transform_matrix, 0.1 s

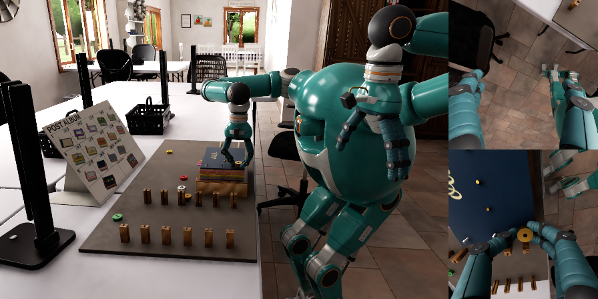R 399 -28 867, -1 1 -100, -85 52 1, 13, tips 0 -15 144, 12 14 146, -12 16 146. L 320 423 1053, 0 0 -100, 0 -100 0, 126, tips 0 75 145, 12 -74 147, -12 -74 147. Base. Camera 776 847 1275, -33 -88 -35, -94 35 1
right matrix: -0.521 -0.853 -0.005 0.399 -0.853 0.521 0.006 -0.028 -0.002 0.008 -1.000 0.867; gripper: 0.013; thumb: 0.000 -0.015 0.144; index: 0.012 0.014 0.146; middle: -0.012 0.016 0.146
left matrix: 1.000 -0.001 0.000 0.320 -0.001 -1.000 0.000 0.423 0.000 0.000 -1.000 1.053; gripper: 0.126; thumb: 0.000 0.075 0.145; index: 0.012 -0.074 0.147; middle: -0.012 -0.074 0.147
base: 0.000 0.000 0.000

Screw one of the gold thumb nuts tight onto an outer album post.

right matrix: -0.718 -0.696 -0.004 0.398 -0.696 0.718 0.007 -0.028 -0.002 0.008 -1.000 0.868; gripper: 0.000; thumb: 0.000 0.015 0.126; index: 0.012 -0.010 0.134; middle: -0.012 -0.008 0.134
left matrix: 1.000 -0.001 0.000 0.319 -0.001 -1.000 0.000 0.424 0.000 0.000 -1.000 1.053
